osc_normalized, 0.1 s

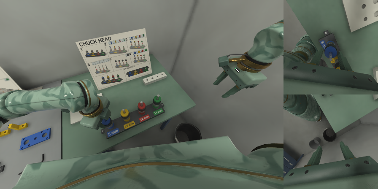R 321 -378 215, 0 0 -100, 100 -1 0, 58. L 277 136 123, 0 0 -100, 94 -34 0, 48. Base. Camera 122 -9 541, 54 -7 -84, -12 -99 0

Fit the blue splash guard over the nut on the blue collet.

[0.000, 0.000, 0.000, 0.000, 0.000, 0.000, -0.05, 0.004, -0.001, 0.074, 0.000, 0.000, 0.000, 0.13, 0.000, 0.000, 0.000]
